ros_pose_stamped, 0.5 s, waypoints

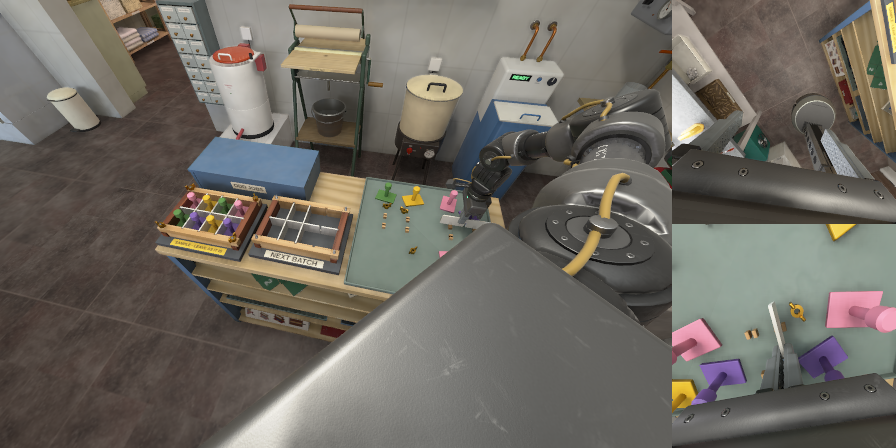R 292 -715 921, 0 0 -100, 66 -75 0, 3. L 415 480 1359, 0 0 -100, 0 -100 0, 110. Base. Head -36 53. Camera 111 -44 1607, 49 -36 -80, -59 -81 0
right_pose: {position: {x: 0.2917, y: -0.7146, z: 0.9211}, orientation: {x: -0.936, y: -0.351, z: -0.001, w: 0.001}}
right_gripper: {position: 0.0029}
left_pose: {position: {x: 0.4149, y: 0.4802, z: 1.3586}, orientation: {x: -1.000, y: 0.000, z: 0.000, w: 0.000}}
left_gripper: {position: 0.1100}
base: {forward: 0.0000, left: 0.0000, turn_left: 0.000}
head: {pan: -0.631, tilt: 0.921}

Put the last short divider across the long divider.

right_pose: {position: {x: 0.3418, y: -0.6411, z: 0.9875}, orientation: {x: -0.977, y: -0.212, z: -0.001, w: 0.002}}
right_gripper: {position: 0.0000}
left_pose: {position: {x: 0.4142, y: 0.4806, z: 1.3587}, orientation: {x: -1.000, y: 0.000, z: 0.000, w: 0.000}}
